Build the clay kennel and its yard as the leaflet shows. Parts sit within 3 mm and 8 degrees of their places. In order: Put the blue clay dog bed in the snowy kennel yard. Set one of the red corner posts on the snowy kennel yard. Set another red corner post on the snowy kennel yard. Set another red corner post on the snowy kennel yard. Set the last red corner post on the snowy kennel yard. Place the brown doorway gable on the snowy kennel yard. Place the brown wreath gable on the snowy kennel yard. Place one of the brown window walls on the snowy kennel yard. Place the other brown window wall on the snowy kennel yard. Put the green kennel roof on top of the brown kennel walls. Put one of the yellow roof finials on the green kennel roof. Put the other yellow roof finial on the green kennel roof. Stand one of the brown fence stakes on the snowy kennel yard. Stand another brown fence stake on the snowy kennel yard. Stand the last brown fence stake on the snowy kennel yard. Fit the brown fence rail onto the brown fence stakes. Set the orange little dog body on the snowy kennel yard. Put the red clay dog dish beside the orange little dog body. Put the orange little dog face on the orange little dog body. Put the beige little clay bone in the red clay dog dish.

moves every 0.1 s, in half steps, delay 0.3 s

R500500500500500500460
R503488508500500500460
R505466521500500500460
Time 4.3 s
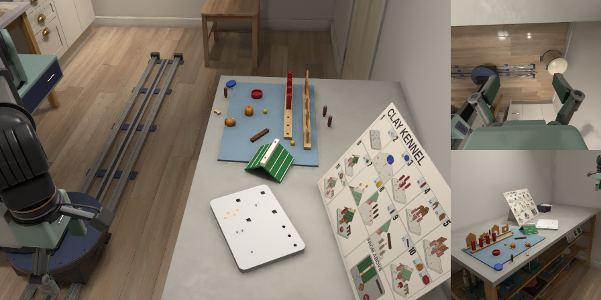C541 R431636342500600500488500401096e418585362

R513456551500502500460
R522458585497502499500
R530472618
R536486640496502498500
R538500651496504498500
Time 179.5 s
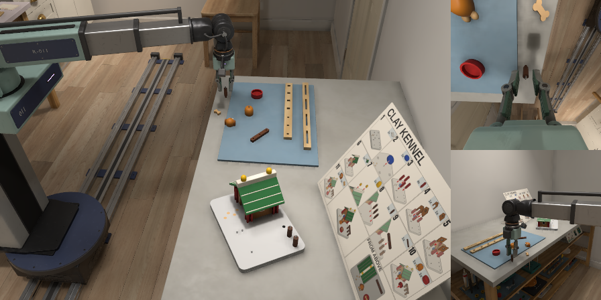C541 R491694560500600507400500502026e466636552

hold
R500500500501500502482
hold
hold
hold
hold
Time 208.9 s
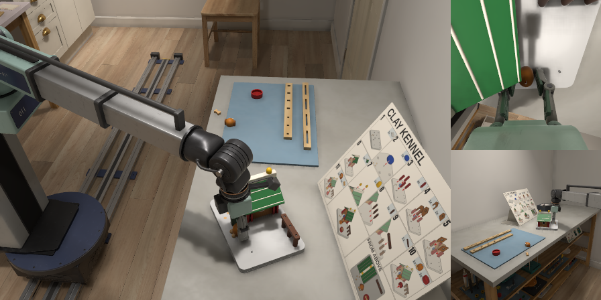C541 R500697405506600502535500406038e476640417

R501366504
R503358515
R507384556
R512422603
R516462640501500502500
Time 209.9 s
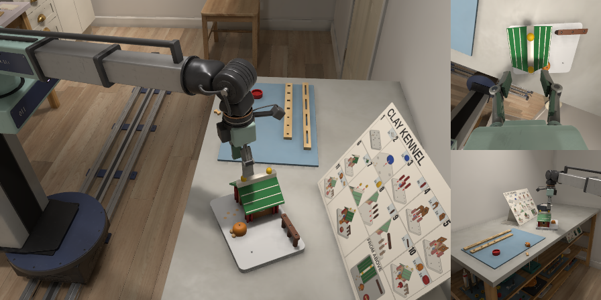C541 R504662429505600502535500406056e478609436

R518520657
R520520656
R520522656501500502500
R519524655
R517526656499500503500
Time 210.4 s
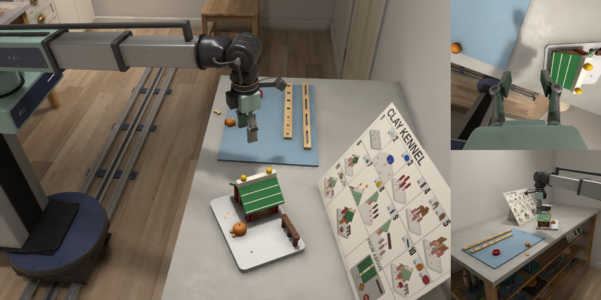C541 R508665462503600502534500406056e482611466

R517526656
R518526657499502503500
R519528655
R519530655
R519534655
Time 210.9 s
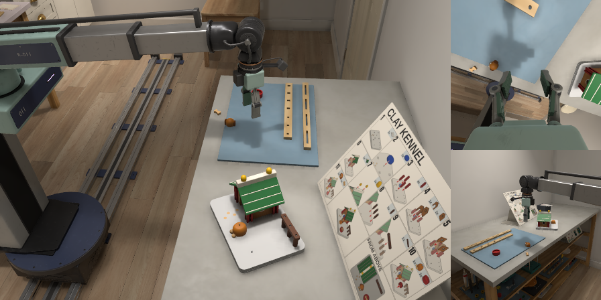C541 R512670496502600501534500406056e486615496

R519536655499500503500
R518540653
R518544646
R516550637500502500500
R514552619
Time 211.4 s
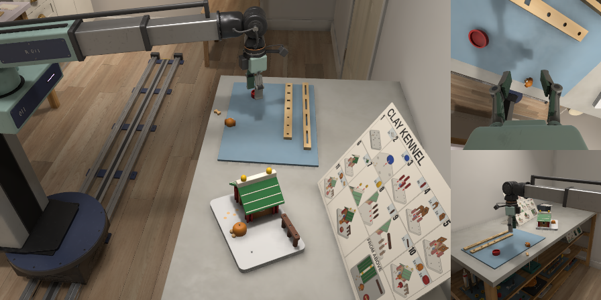C541 R516677529500600500533500406056e490621525

R511554597
R508554565
R503552537
R502534518
hold
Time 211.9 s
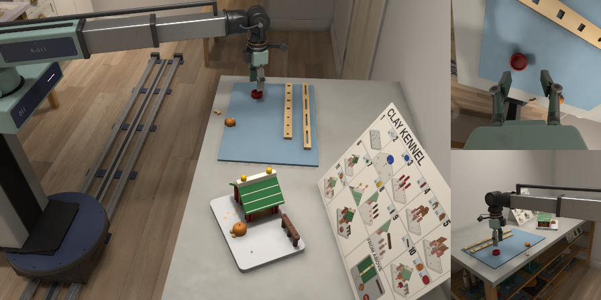C541 R519688555500600500532500405056e494630550

hold
hold
R499516498
R499528498
R499536498
R502528499
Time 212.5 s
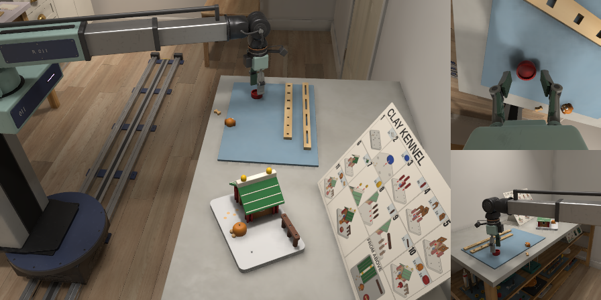C541 R520693558500600500532500405056e495636554

R502518499
hold
hold
R498500501500500500479
hold
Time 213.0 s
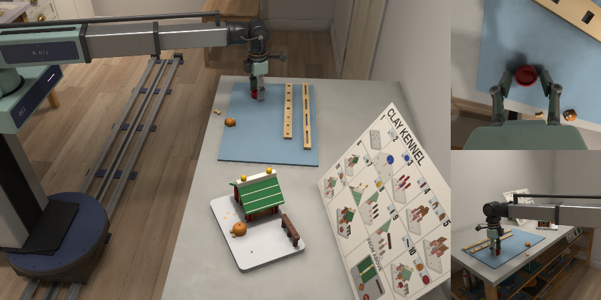C541 R520699558500600500532500405056e495641554

hold
hold
hold
hold
R499474496
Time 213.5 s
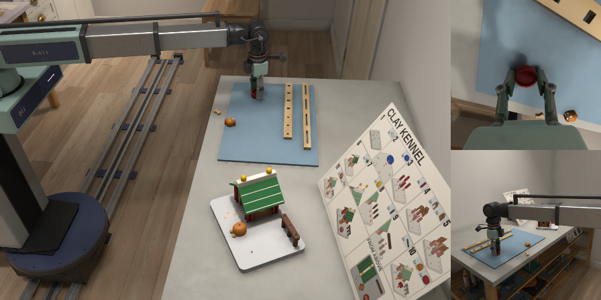C541 R520699558500600500532500405041e495641554

R499448488
R498420465
R496408437
R493410405
R492416379
R491430363
R491440353498498501500
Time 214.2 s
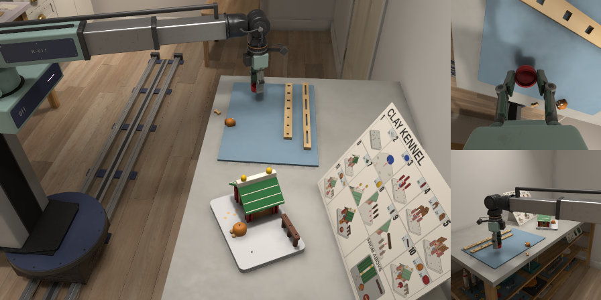C541 R519690555500600500532500405041e494632550

R489452350
R490458347
R488462345
R489468343
R489472343
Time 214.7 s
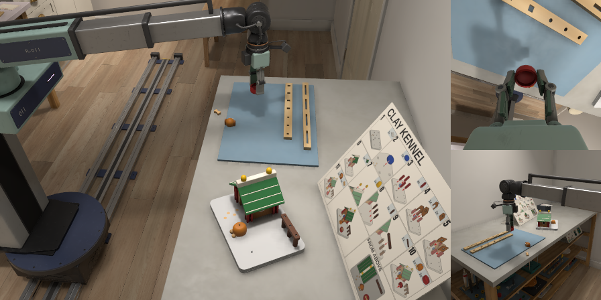C541 R517673525500600500533500406041e493619525

R489474343
R489478343
R489480343500498500500
R489484343
R491484341
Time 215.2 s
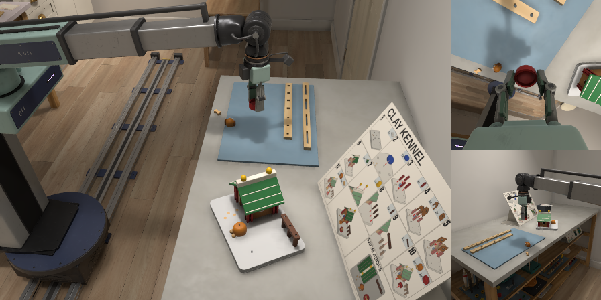C541 R515666491500600500533500406041e491612496

R489486340
R489488340
R488492341
R488496341
R488500341
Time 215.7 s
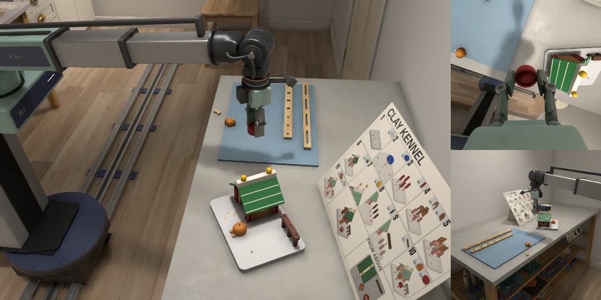C541 R513663458500600501534501406041e489609465

R488506341
R489514343497498499500
R490526344
R492544350
R490564361500500500500
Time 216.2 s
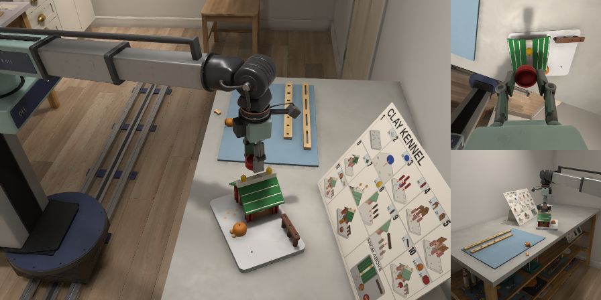C541 R510662424500600501534501406041e488608435

R492588396
R494606434
R498608470
R499598488
R499578496
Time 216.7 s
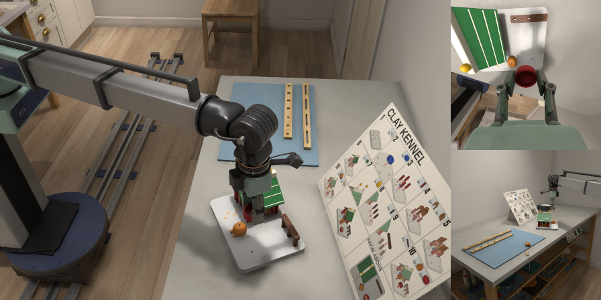C541 R508672393500600500535500406041e487617407

R500560500
R500534500
hold
hold
hold
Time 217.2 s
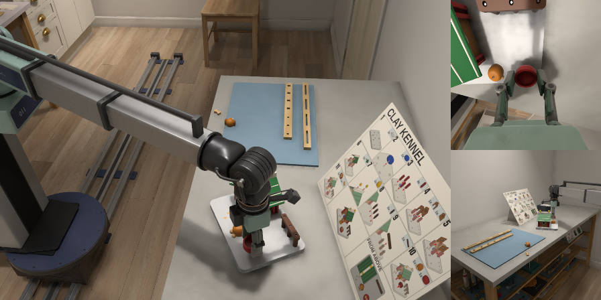C541 R507692389500600500535500406041e487635404

R498500501
R498504501
R498508501
R501510502
R501508502
R500506500
R500506500
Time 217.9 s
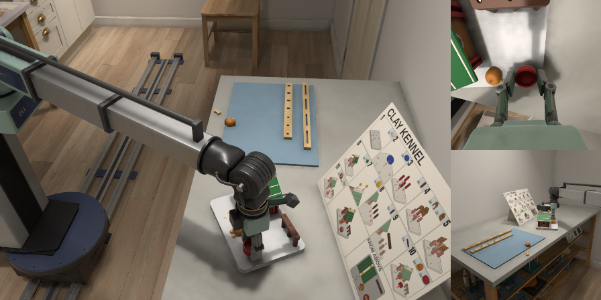C541 R507694390500600500535500406041e487637404

hold
R500506500
hold
R500506500
R500506500
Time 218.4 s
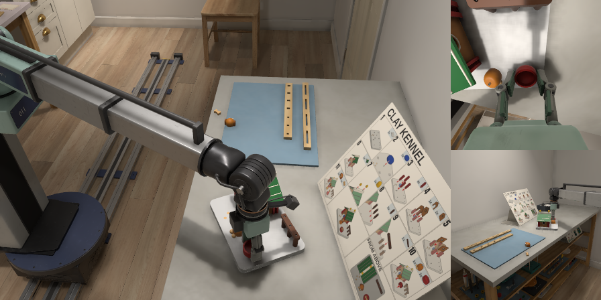C541 R507696390500600500535500406041e487639404

hold
R500504500
hold
R500502500
hold
